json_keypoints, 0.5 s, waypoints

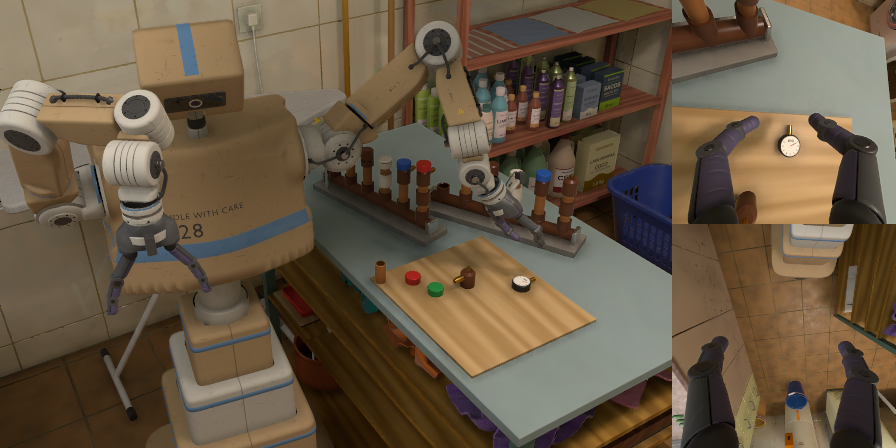R 383 -144 1116, 0 0 -100, 0 100 0, 126, tips 0 -74 146, 0 74 147. L 207 668 905, 14 56 -82, 93 21 30, 58, tips 0 37 146, 0 -37 146. Base. Camera 1363 -180 1826, -80 28 -53, 35 94 -4
{"right": {"points": [383.7, -143.5, 1236.0, 383.5, -216.8, 1116.1, 383.4, -70.7, 1115.8], "thumb": [0.0, -74.4, 146.1], "index": [0.0, 73.6, 146.7]}, "left": {"points": [191.0, 601.2, 1003.0, 243.5, 676.2, 916.2, 171.2, 659.5, 892.9], "thumb": [0.0, 37.3, 146.2], "index": [0.0, -37.1, 146.3]}, "base": [0.0, 0.0, 0.000]}

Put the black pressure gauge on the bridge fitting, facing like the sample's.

{"right": {"points": [384.2, -143.5, 1235.9, 383.9, -216.9, 1116.1, 383.8, -70.8, 1115.7]}, "left": {"points": [231.2, 549.8, 939.0, 285.9, 625.5, 854.2, 209.4, 639.5, 853.0]}}
